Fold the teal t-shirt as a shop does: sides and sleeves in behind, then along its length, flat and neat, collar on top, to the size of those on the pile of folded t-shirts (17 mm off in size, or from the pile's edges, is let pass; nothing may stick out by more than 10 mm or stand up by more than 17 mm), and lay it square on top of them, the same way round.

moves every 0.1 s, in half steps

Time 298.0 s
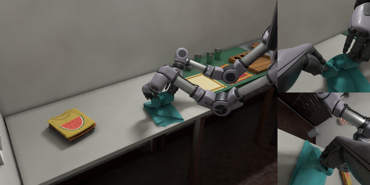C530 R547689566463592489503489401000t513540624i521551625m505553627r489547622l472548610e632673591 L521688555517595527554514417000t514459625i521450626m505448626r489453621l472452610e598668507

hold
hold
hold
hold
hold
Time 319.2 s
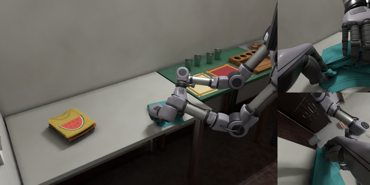C530 R556711550476594476505477403000t521577604i524589625m505587626r486587622l465579612e640678582 L527711539505592539549532419000t507482624i519472614m505462619r489454621l472452610e613683485

Rl499506499 L500500502488500493500
Rl499506499 L498500504483500491500
Rl499506498 L498500502481500489500
Rl499505498 L498500502481500489500
Rl499505498 L498500502483500491500
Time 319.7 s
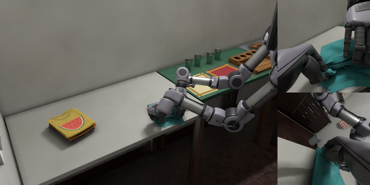C530 R556711550475594476505477403000t521577604i524589625m505587626r486587622l464585610e640678582 L527712539513596525551515415000t507482624i519472614m505462619r489454621l472452610e610680491

Rl499505498 L500500502490500495500
hold
hold
hold
Lt500504500i501493504m500492501
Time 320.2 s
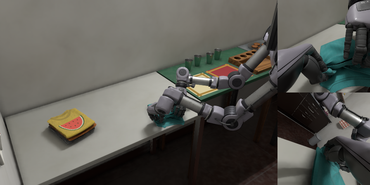C530 R556711550476594476505477403000t521577604i524589625m505587626r486587622l464586610e640678582 L527712539514596522551512415000t507482624i519472614m505461619r489454621l472452610e609680493

Lt497516500
Li501493503m500492501
Lt498513500i501493503
Lt499507499i501493502
Li501493502
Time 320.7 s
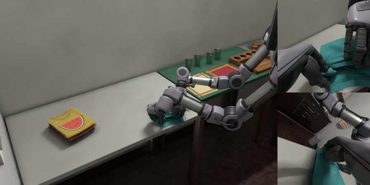C530 R556711550476594476505477403000t521577604i524589625m505587626r486587622l464586610e640678582 L527712539514596522551512415028t504500624i520461619m505453620r489453621l472452610e609680493

Li501493502m500499500
Li501493501
Li500496500
Li500499499
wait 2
Rt500498499i501505500m500505500r500505500l499505498
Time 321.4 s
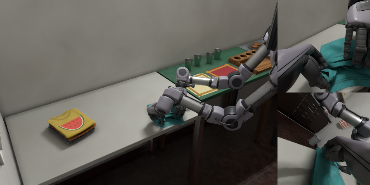C530 R556711550476594476505477403000t521577604i524589625m505587626r486587622l464586610e640678582 L527712539514596522551512415033t504501623i520454620m505452620r489453621l472452610e609680493

Rt495481512i500504501m500517500r499512500l498508497
Rm500517499r499513499
Ri500503501m500515499r499511499l498508497
Ri500505500m500509499r499508500l498508497
Ri501506500l498508496
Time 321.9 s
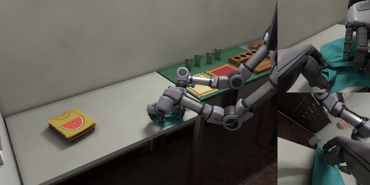C530 R556711550476594476505477403028t516559616i525596626m505608625r484603621l462595607e640678582 L527712539514596522551512415033t504501623i520454620m505452620r489453621l472452610e609680493

Ri501507499r500505500l498508496
Ri501508498r500504499l498507496
Ri501508497
hold
hold
R500500498498496498500 L502496496
